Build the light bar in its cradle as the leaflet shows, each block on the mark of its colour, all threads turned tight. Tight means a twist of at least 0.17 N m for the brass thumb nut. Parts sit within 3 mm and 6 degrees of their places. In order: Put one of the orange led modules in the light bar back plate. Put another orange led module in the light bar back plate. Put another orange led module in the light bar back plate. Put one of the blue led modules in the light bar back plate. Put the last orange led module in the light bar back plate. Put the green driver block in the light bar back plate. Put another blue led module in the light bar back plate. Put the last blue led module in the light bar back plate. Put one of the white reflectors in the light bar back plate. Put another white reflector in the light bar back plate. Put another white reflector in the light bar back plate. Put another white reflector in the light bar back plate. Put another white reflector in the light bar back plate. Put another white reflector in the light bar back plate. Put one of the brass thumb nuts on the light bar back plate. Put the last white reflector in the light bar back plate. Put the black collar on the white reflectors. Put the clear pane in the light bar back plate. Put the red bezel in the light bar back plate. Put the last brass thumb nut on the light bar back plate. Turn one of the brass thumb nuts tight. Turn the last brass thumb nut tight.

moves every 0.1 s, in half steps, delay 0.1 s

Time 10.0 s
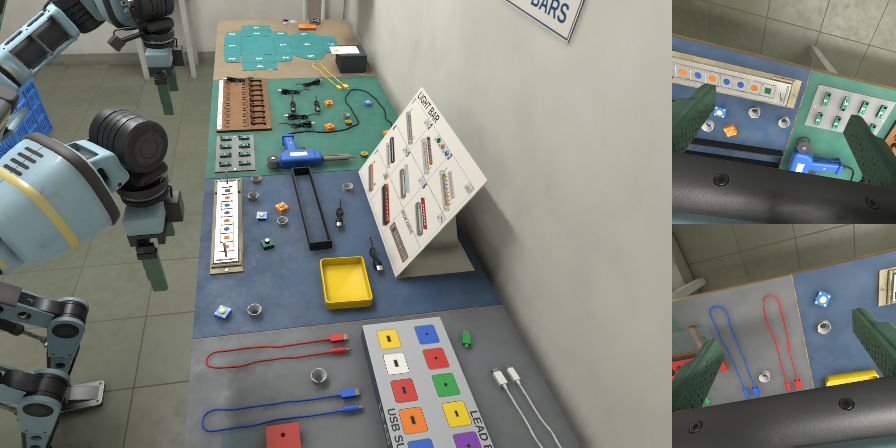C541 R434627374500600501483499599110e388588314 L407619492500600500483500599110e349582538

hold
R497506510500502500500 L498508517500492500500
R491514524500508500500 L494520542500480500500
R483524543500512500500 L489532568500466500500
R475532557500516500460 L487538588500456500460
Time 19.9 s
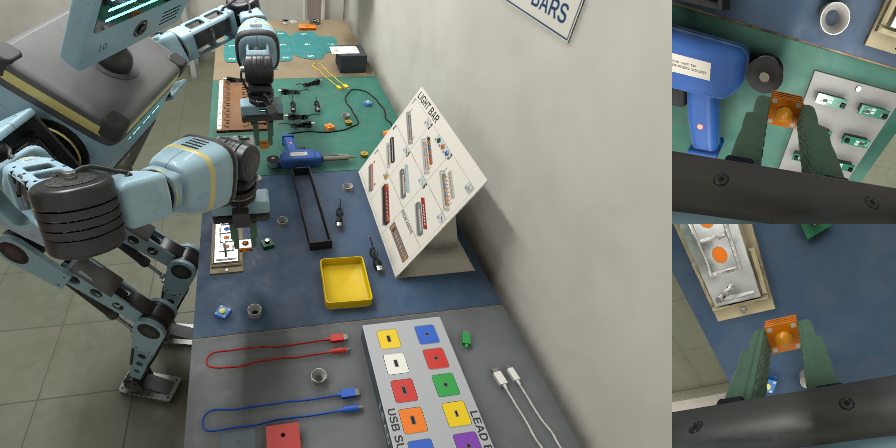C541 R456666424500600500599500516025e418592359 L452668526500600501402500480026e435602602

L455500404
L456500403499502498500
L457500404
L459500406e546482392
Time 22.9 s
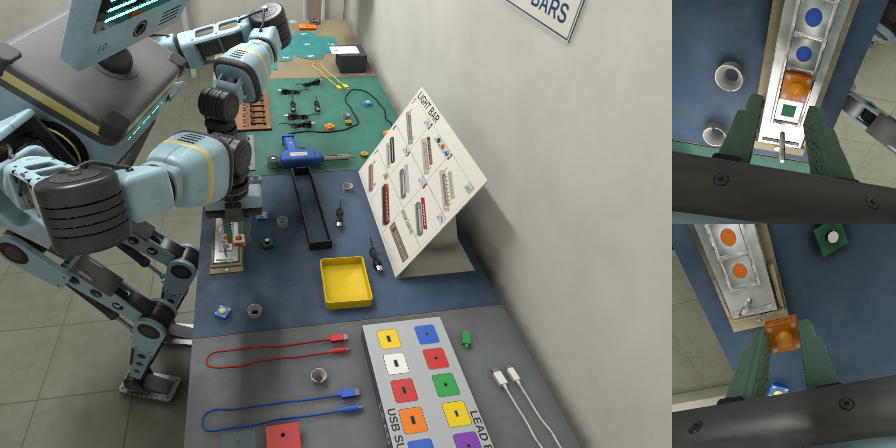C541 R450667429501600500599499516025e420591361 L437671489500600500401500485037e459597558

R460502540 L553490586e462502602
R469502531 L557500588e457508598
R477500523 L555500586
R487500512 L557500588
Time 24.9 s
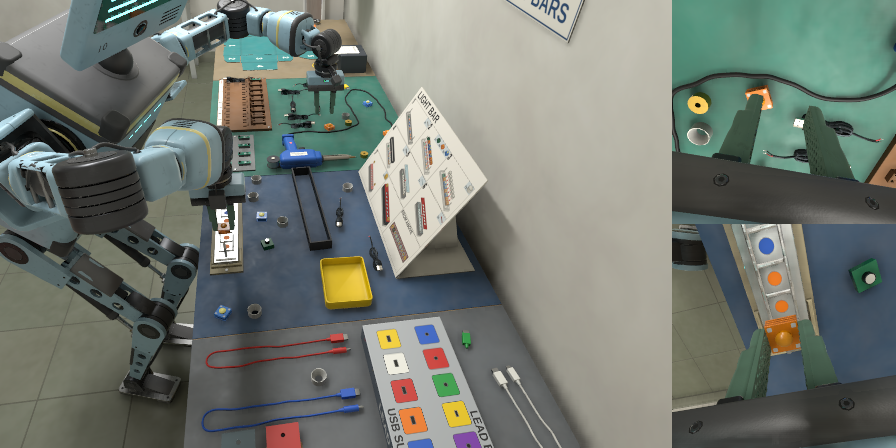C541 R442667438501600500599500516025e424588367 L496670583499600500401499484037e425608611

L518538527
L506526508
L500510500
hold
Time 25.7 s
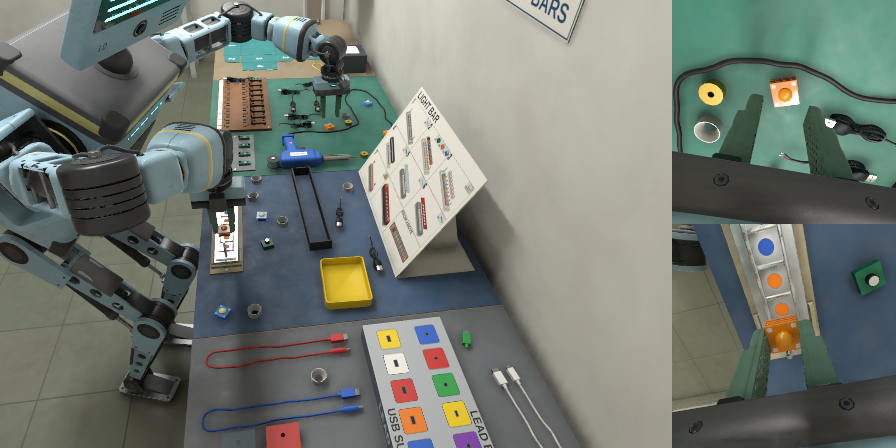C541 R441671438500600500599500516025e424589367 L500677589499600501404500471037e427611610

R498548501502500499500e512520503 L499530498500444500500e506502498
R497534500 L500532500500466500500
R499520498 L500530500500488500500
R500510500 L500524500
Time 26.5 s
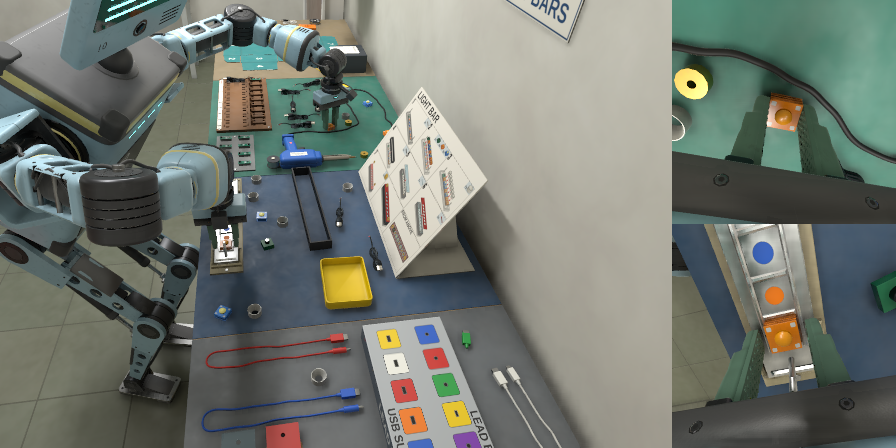C541 R441681438501600501599499516036e428595368 L500686588499600500418500442026e429613609

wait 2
R500486500 L502472499
R502470499 L499442496
R501454492500504500500 L491420479500504500500
R501448482500508500500 L479420459500508500500
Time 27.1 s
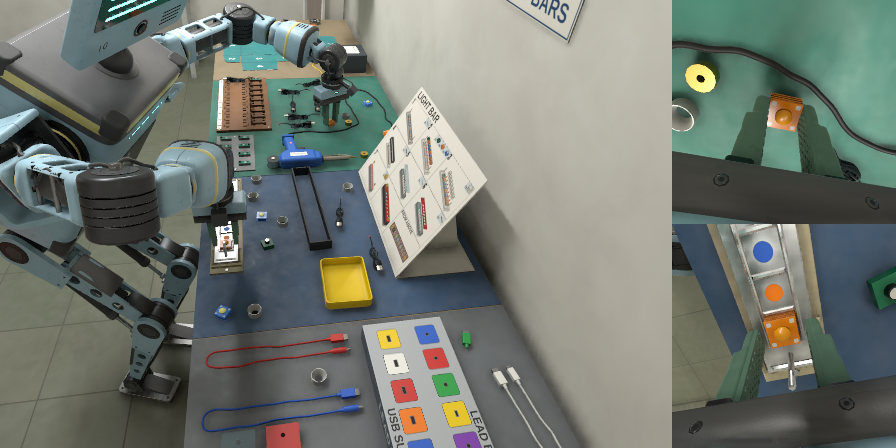C541 R441678438501600501599499515036e427594368 L500680588499600500418500442026e428611610

R504456462500514500500 L466444433500510500500
R508470444500520500500 L456474413500510500500e499484498
R510486434500522500500e452516446 L453494405501510502500e504486492
R511496432500522500500e452530446 L452498404500510500500e512490489
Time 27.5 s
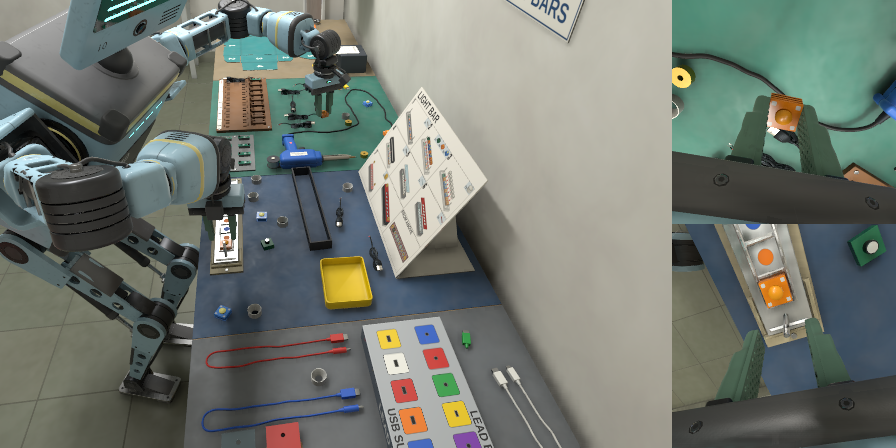C541 R442668430501600501600499505036e418591360 L493668575500600501415500448026e426607610

R511500432500522500500 L453500402498510501500e516494488
R511500432498520501500 L452500404498510501500e524488479
R511498432498520501500 L452502404498510501500
R511500432500522500500 L452500404498510501500
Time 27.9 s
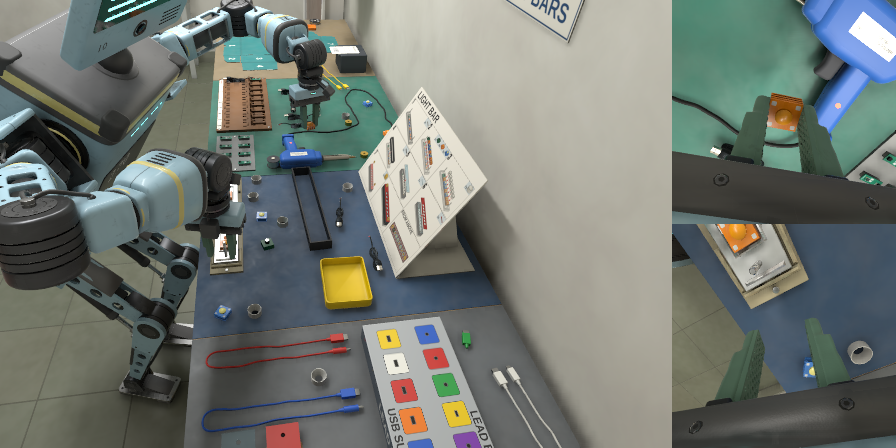C541 R445668415501600501599499489036e408596349 L483668553500600501411500454026e429605607

R511502432499522498500e449532463 L452500404500510500500
R509506433499522498500 L450500405500508500500
R508514438498520501500 L452500404498508501500
R506524452498518501500 L451500402498510501500e548482441
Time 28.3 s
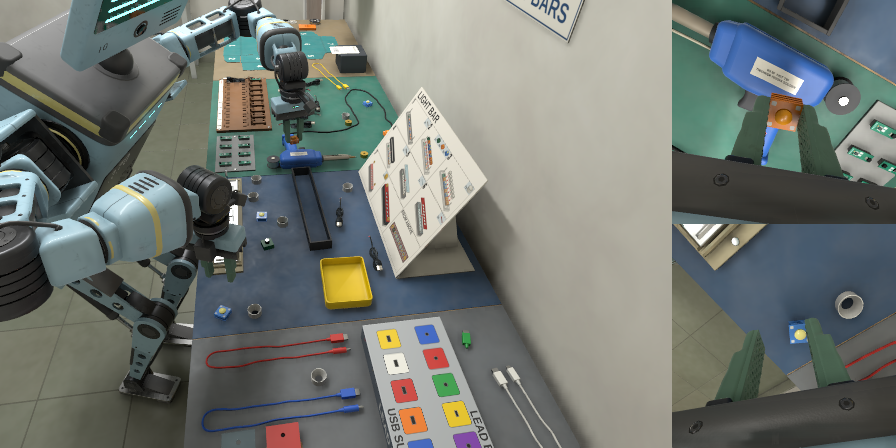C541 R447668400501600501596499473036e397602342 L473668533500600501408501461026e437602600

R505528474500514500500 L452500404500510500500e548476434
R503528490500510500500 L452500404500510500500e547476424
R500516497 L452500404498510501500
R500506500 L452500404498510501500
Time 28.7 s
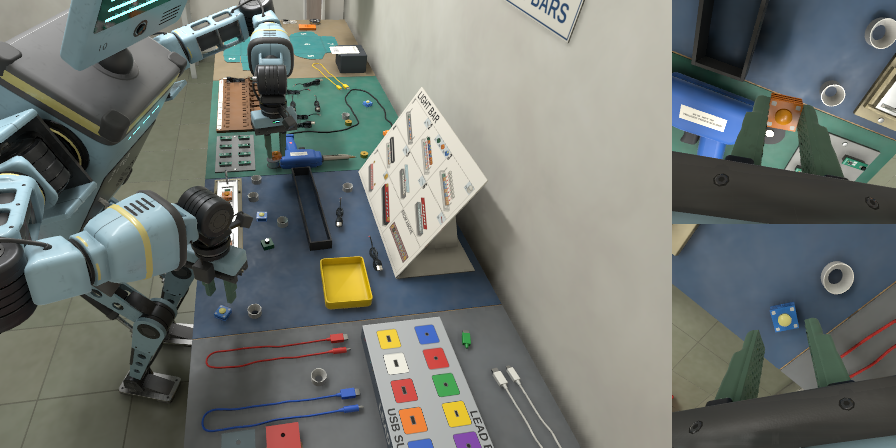C541 R448674394501600500593500462036e394605340 L462668511500600501405500468026e448598585

L452500404500510500500
L452500404500510500500
L452500404500510500500e527490399
L452500404498510501500e519490395
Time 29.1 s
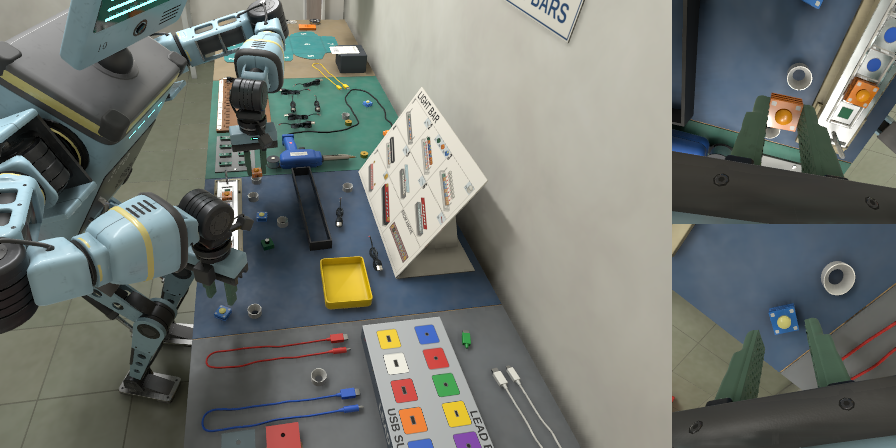C541 R448675394501600500593499462036e394605340 L451668490500600501403500475026e457596564

L452498404497510500500e511494396
L454500407499508498500e504494396
L461500422500508500500
L471498442
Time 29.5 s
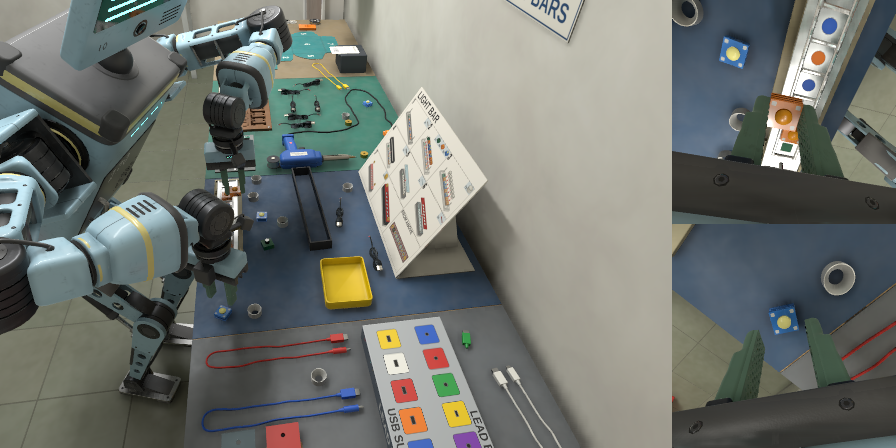C541 R448674394501600500593499462036e394606340 L441668469500600501402501482026e459594541

L484500469498504501500
hold
L500500500
L500500500
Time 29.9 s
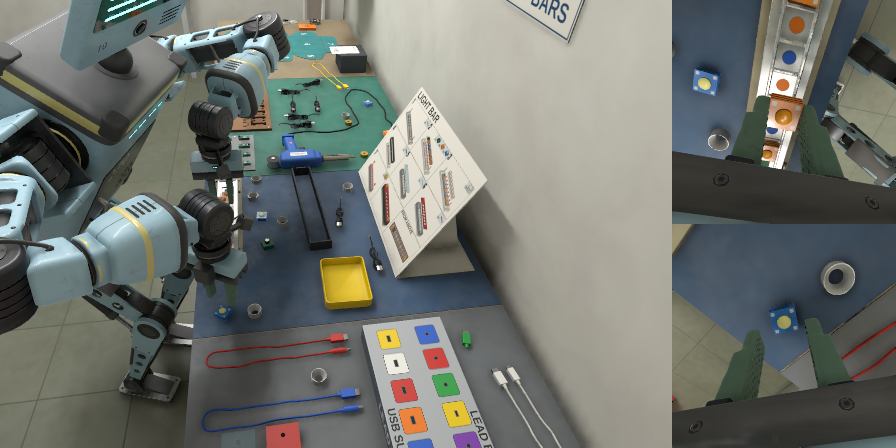C541 R448674394501600500593499462036e394606340 L437668461500600501401500485026e459595532

R499504498 L500504500
R498520497 L502524499
R495538494 L503546500
R498546494 L503554500
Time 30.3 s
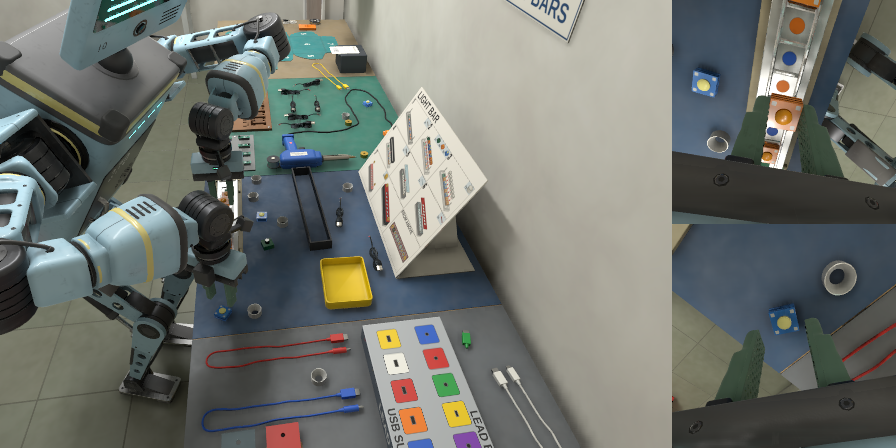C541 R447676393501600500593499462036e394606340 L437670461500600501401500485026e459596532

R500540497 L500550500
R500526500 L500534500
R500512500 L500520500
L500510500
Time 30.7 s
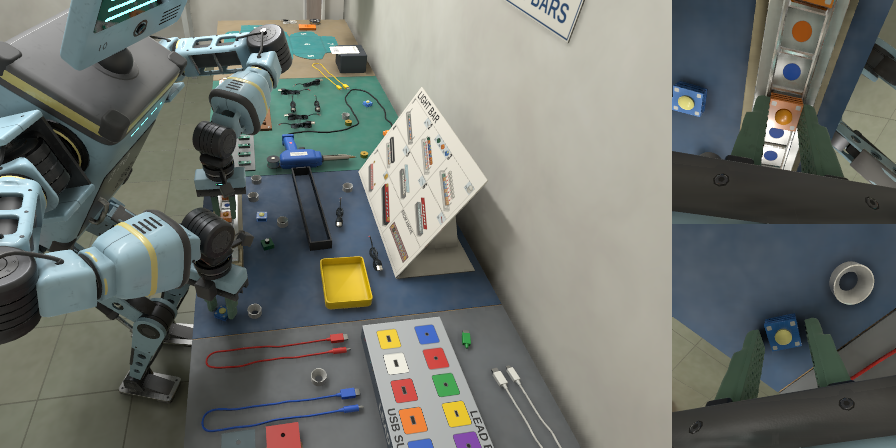C541 R447684392501600500593499462036e394609340 L437680461500600501401500485026e461602530

hold
R500500500
hold
R500500500500500500484 L500500500500498500511
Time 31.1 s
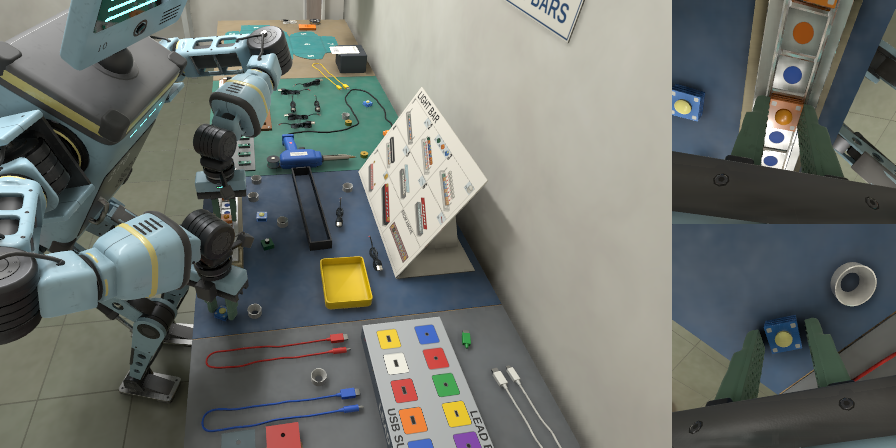C541 R447685393501600500593499462036e394610340 L437682461500600500401500485026e461603530

hold
hold
hold
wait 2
R500486500 L501472502
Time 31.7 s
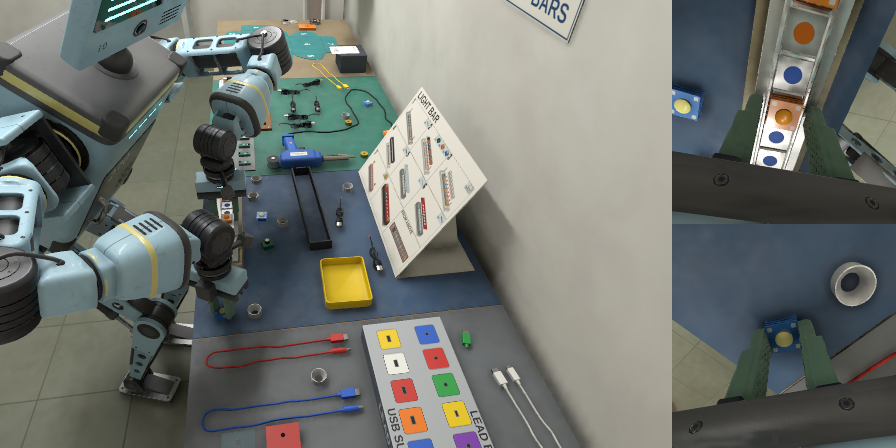C541 R447685392501600500593499462025e394610340 L437682461500600500401500484037e461603530

R500470500 L504444505500502500500
R498452501500498500500 L517434529502508499500e495460539
R500442503500494500500 L531442557503516500500e495464566
R498438514500488500500 L544464577501520502500e495480586
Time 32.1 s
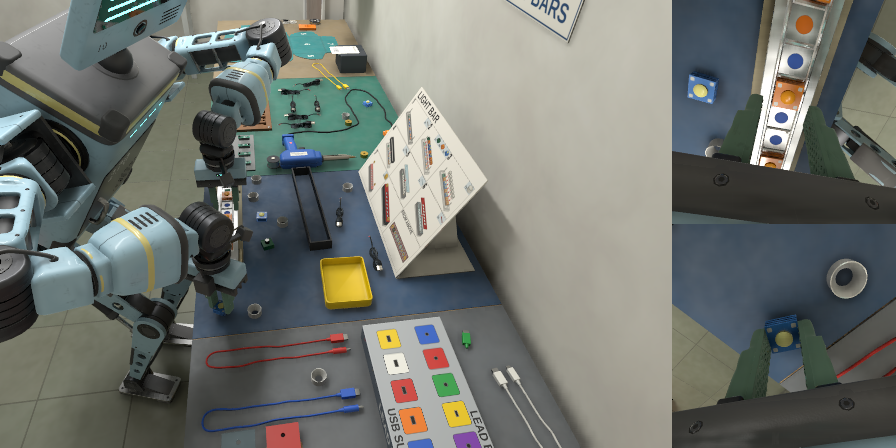C541 R447679392501600500593499463025e393608339 L439672464500600501401500487037e460597535

R495442526500484500500 L551488587503522500500
R491454542498484501500e520468513 L553498593503522500500
R490470556500484500500 L553500593503522500500
R488484564500482500500 L553500593503520500500
